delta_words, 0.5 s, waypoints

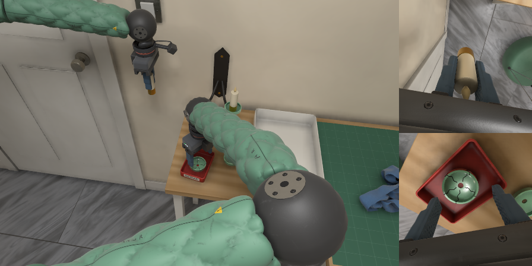R 5 794 593, 0 100 0, 75 0 67, 74. L -165 632 782, 0 100 0, -20 0 -98, 24. Camera 852, 0 75 66, 100 0 0

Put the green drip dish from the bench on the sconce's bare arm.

R right 117 up 16 away 28 cw 11 open 10 L right 0 close 6
